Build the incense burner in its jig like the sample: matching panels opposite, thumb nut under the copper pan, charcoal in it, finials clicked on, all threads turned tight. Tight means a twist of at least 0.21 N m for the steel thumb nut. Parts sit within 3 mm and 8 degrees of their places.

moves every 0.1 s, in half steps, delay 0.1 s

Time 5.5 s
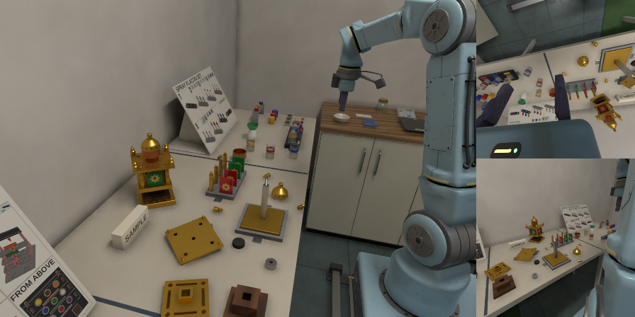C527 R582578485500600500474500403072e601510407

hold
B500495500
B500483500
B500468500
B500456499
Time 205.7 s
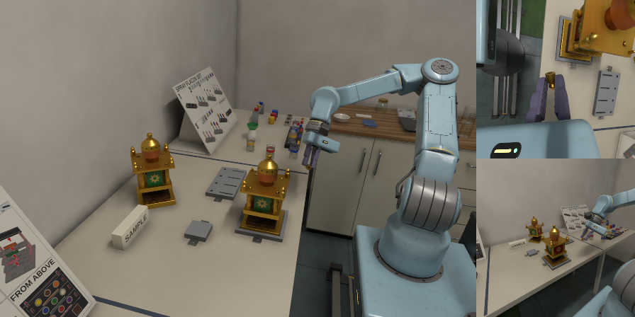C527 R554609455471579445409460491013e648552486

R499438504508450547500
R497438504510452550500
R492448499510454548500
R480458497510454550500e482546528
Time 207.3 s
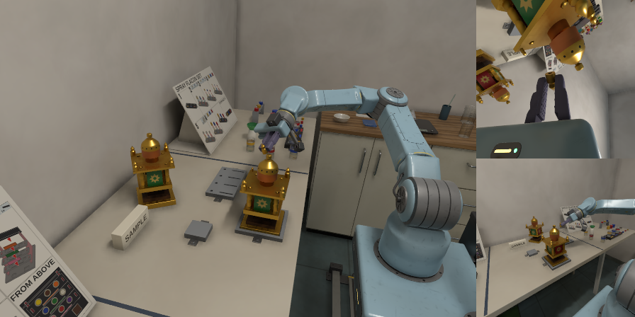C527 R522597448454542422573468440013e627579504

R470540498514480546500e474536511
R478536499511486536500e481530508
R490524499506494519500e492514503
R496514501503498506500e500504502
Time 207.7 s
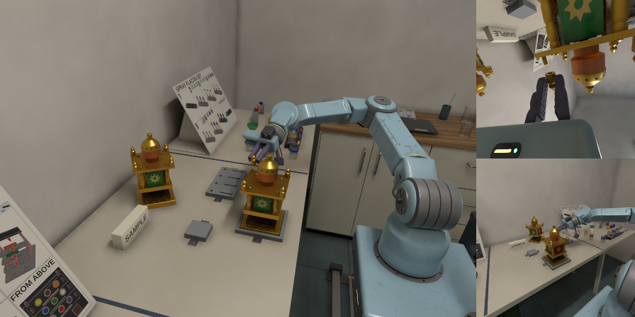C527 R516605447452535419586499449013e621587507

Re500498500
R500502500500500500500
R500500500
hold
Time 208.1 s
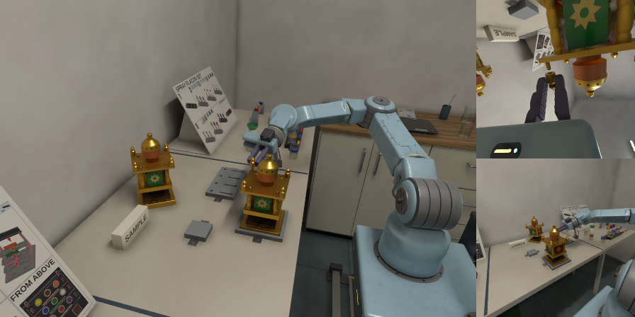C527 R516607448452535419586500449013e620587507

hold
R500502500500500502500e502500500
R502504500499498504500e504500501
R502508500e502498500
R500510500500500502500e500492498
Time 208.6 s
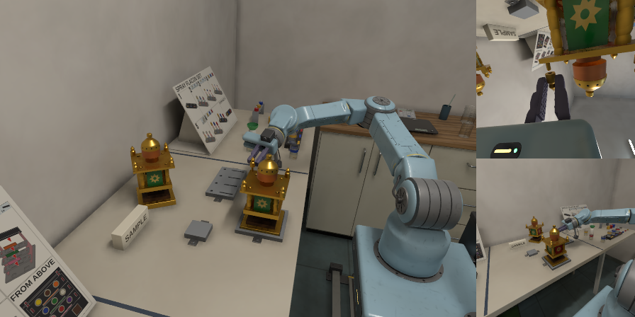C527 R516607448452534419586501449013e621587507

R500512500e500492498
R500512500e498492498
R500510498e498492498
R500508498e498492498
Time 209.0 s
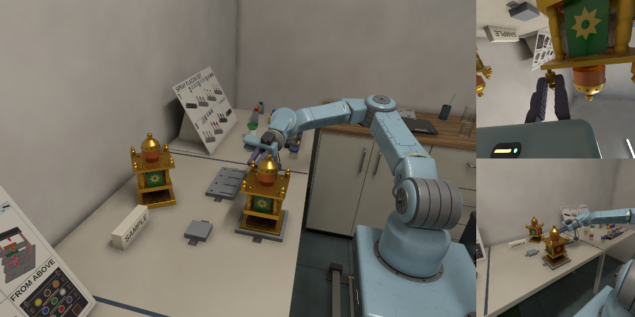C527 R516609448452533419586502449013e621585506

Re500496500
hold
hold
hold
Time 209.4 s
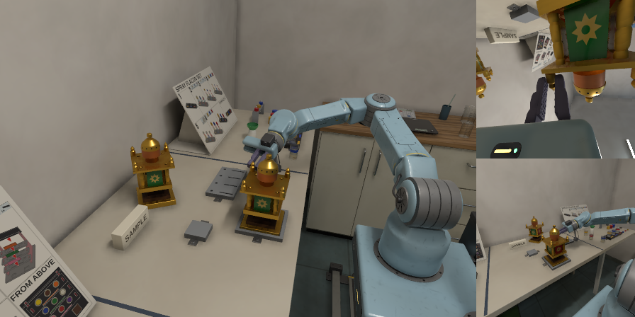C527 R516610448451533419586502449013e621584506

R500504500e498494498
R500508500e496492497
R500508498e498492498
R500510498e496490497
